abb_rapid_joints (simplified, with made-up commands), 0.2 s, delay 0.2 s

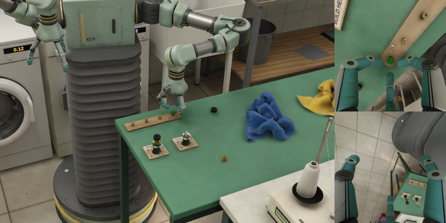R joints 143 47 -110 143 -80 91 148, 262 -193 258, 0 0 -100, 0 100 0, 142, tips 0 -82 147, 71 41 147, -71 41 147. L joints 86 59 -98 137 -131 100 -57, 341 252 41, 0 0 -100, -24 -97 0, 32, tips 0 24 133, 21 -12 132, -20 -12 132. Torso joints 371. Camera 1793 -159 1118, -78 21 -59, 23 97 4
T_ROB_R: MoveAbsJ [142.6,47.1,-110.2,143.4,-79.7,91.2,148.3], v10, fine, tool0;
T_ROB_R: g_MoveTo 142.1;
T_ROB_R: Set_thumb [0.0,-81.8,146.7];
T_ROB_R: Set_index [70.7,40.8,146.7];
T_ROB_R: Set_middle [-70.7,40.8,146.7];
T_ROB_L: MoveAbsJ [85.9,59.3,-98.3,136.6,-131.3,100.3,-56.6], v10, fine, tool0;
T_ROB_L: g_MoveTo 31.8;
T_ROB_L: Set_thumb [0.0,24.3,132.8];
T_ROB_L: Set_index [20.6,-12.0,132.3];
T_ROB_L: Set_middle [-20.3,-12.0,132.3];
Set_torso [371.1];

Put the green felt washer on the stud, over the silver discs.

T_ROB_L: MoveAbsJ [82.7,58.9,-99.7,135.6,-134.3,97.9,-55.6], v80, fine, tool0;
T_ROB_L: g_MoveTo 31.9;
T_ROB_L: Set_index [21.2,-11.6,132.3];
T_ROB_L: Set_middle [-20.5,-12.3,132.4];
